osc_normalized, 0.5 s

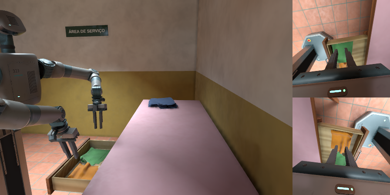R 417 -108 882, 6 30 -95, -100 0 -6, 29. L 402 286 881, 5 -19 -98, 100 -1 5, 29. Base. Camera 899 -905 1371, -12 97 -22, 99 12 -2

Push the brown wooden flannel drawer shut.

[0.020, -0.096, 0.002, -0.007, 0.012, 0.001, 0.54, 0.010, 0.015, 0.001, -0.001, 0.008, 0.001, 0.55, 0.000, 0.000, 0.000]
